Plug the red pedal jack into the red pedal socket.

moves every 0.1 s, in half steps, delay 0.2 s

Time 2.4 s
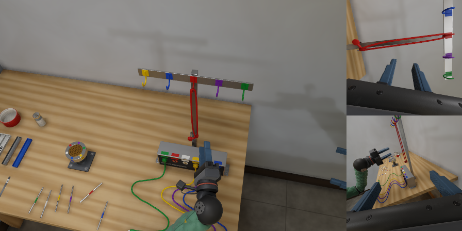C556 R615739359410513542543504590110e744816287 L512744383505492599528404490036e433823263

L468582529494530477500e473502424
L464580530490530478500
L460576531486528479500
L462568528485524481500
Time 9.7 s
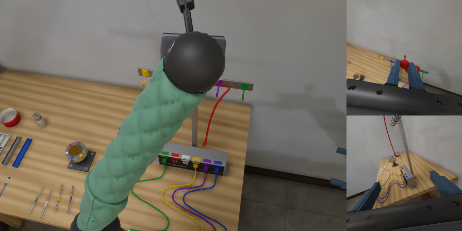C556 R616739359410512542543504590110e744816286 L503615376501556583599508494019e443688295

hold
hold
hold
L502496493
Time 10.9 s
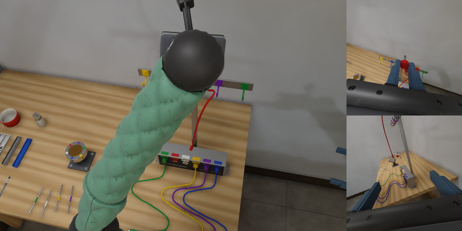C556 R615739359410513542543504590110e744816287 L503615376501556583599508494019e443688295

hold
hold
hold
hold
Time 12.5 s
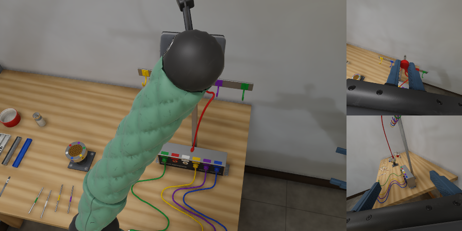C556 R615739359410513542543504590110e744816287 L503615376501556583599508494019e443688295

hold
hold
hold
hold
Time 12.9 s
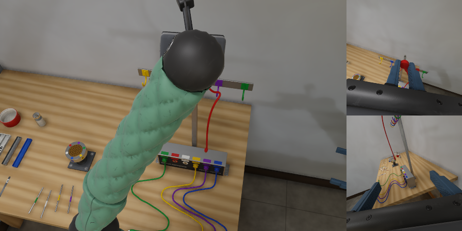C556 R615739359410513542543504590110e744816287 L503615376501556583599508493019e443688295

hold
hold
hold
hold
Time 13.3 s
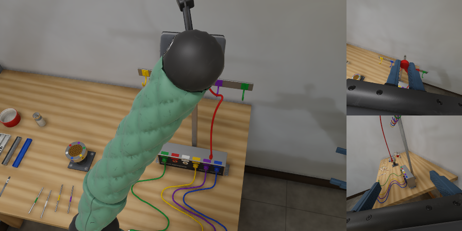C556 R615739359410513542543504590110e744816287 L503615376501556583599508493019e443688295

hold
hold
hold
hold
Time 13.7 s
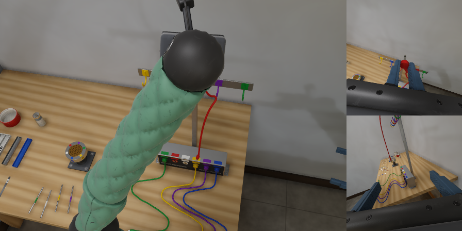C556 R615739359410513542543504590110e744816287 L503615376501556583599508493019e443688295

hold
hold
hold
hold
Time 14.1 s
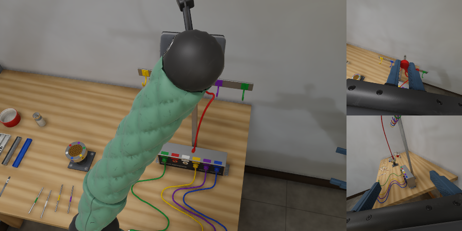C556 R615739359410513542543504590110e744816287 L503615376501556583599508494019e443688295

hold
hold
L500510494e490506492
L498526492500502500500e474512478
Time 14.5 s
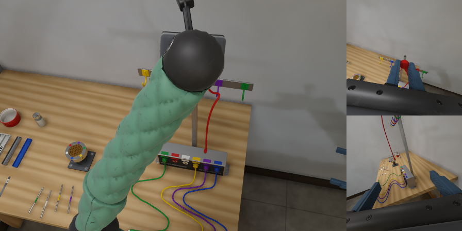C556 R615739359410513542543504590110e744816287 L503615376501556583599508493019e443688295

L493550487498506500500e464532478
L492572485498510500500e457554484
L488592486498510500500e451570484
L488600486496512501500e449574478
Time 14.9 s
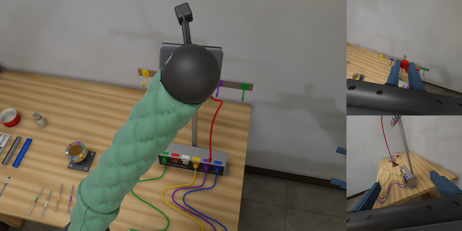C556 R615739359410513542543504590110e744816287 L501628374504556582599509489019e435694290

L489606482496512501500
L489604480496512499500
L491598482498512499500
L492592484498510500500
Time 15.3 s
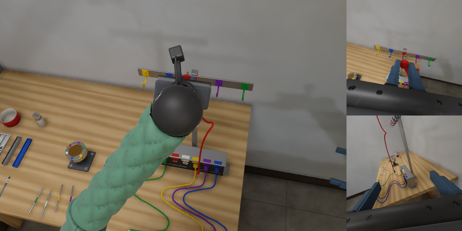C556 R615739359410513542543504590110e744816287 L499649371510558581598509482019e423710282

L492594484498508500500
L492602484498508500500
L489602482500508500500
L489604482500508500500
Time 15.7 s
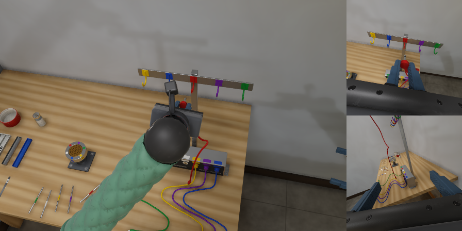C556 R615739359410513542543504590110e744816287 L497670368515559579597509475019e414724272

L489604482500506500500
L490604484502506500500
L489606482
L489604482501504498500
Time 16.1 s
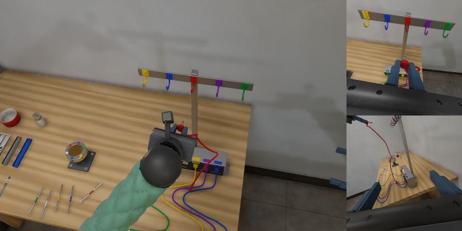C556 R615739359410513542543504590110e744816287 L494693365518558579595509471019e406735257

L489604482503504497500
L489602482
L488604484504500499500
L488602486506500499500
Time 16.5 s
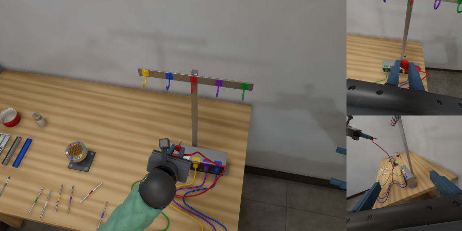C556 R615739359410513542543504590110e744816287 L491717362521556580595509469019e401742238

L489604490506500499500
L488606495506500499500
L490602500508500498500
L489604507510500498500
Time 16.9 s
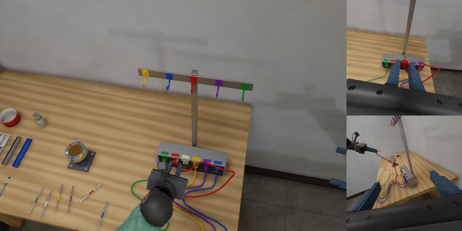C556 R615739359410513542543504590110e744816287 L488740360521553582595509470019e399744222

L489600513510500498500
L488602517510498498500
L487600524510498498500
L489600530512498497500
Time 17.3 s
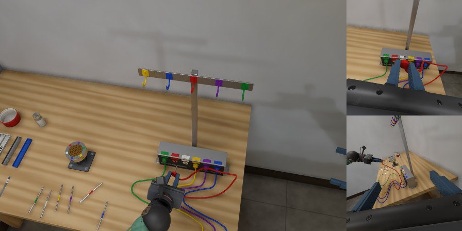C556 R615739359410513542543504590110e744816287 L485762363522546586595509471019e398743215

L491596537512498497500
L490596542514496497500
L489590546514496497500
L490586550514496497500
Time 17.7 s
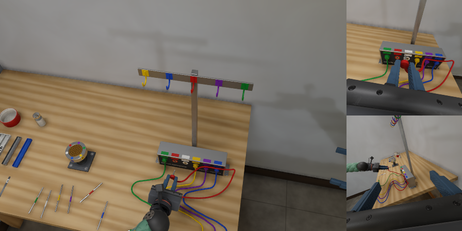C556 R615739360410513542543504590110e744816287 L482786373521537590596509474019e399746220

L492580549514496497500
L492568543514498497500
L496552534510498498500e504524550
L497530521506498499500e505514538
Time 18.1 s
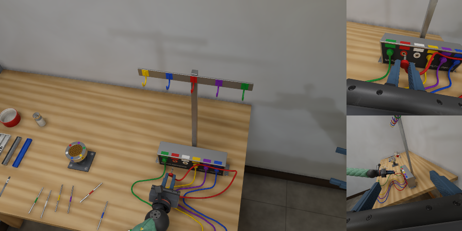C556 R615739360410513542543504590110e744816287 L480804383521528594597508476019e399752231

L499512511504498501500
hold
hold
hold
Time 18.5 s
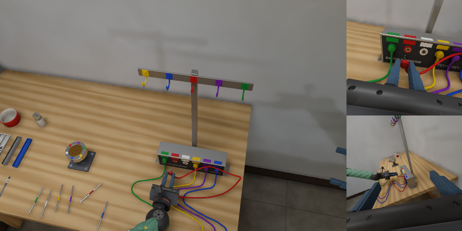C556 R615739359410513542543504590110e744816286 L480807385520526595597509477019e400754235

hold
L502496500
hold
L500496502
L499496502
L500496502
hold
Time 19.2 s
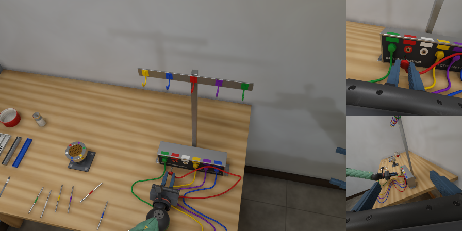C556 R615739359410513542543504590110e744816286 L479807386520526595597509477019e400754235

hold
L507494502
L512492507500498500500
L515492509
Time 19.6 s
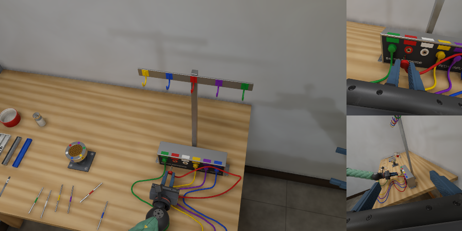C556 R615739359410513542543504590110e744816286 L480807386520526595597509477019e400754236

L513492509500498498500
L508492508
L507494511
L505496513
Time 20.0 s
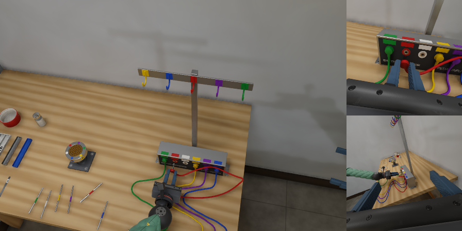C556 R615739360410513542543504590110e744816286 L482806388519526595597508478019e401755239

L505496513
L505496513
L505496513
L505496511
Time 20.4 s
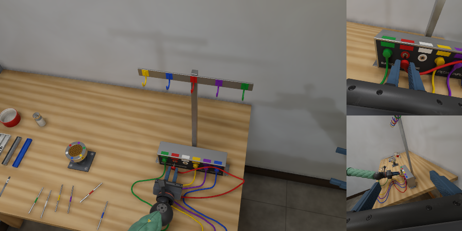C556 R615739359410513542543504590110e744816286 L483806391519526595597508478019e401756242

L504496509
L505496511
L503496514
L503496512
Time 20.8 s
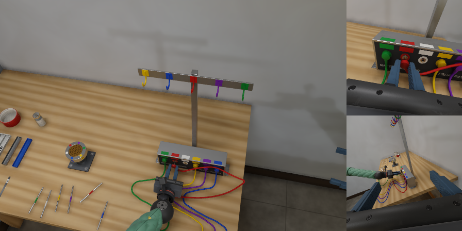C556 R615739359410513542543504590110e744816286 L483806393519526595597508478019e402756243

L505496511
L505496511
L506498515
L504498517
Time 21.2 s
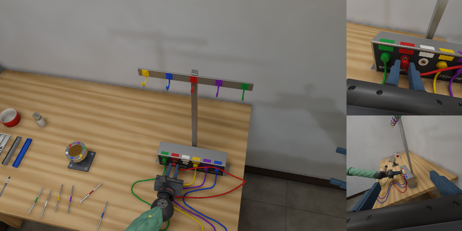C556 R615739359410513542543504590110e744816286 L484806395519527595597508478019e402757245

L505498519
L504498517
L506498515
L506498515
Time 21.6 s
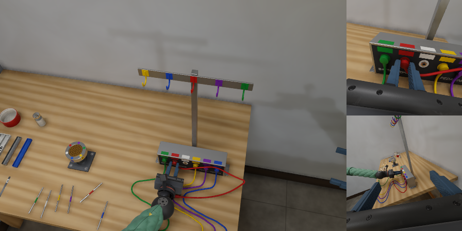C556 R615739359410513542543504590110e744816286 L484806397519526595597508478019e403757247

L506498515
hold
L504498516
hold
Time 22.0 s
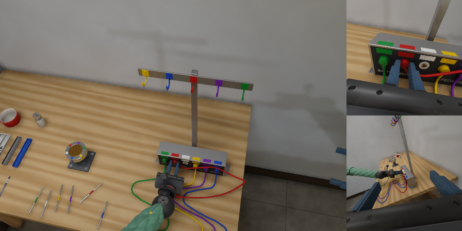C556 R615739359410513542543504590110e744816287 L484806398519526595597508478019e403757247

R502498500
L503498514
L503498505
L501498496
L500498494
hold
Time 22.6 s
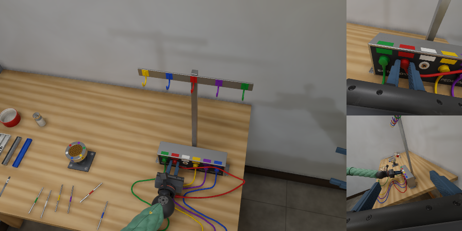C556 R615739360410513542543504590110e744816286 L484806398519526595597508478019e403757247

R503496495 L503498495
R501496496 L500498494
L500498494500500500515
hold
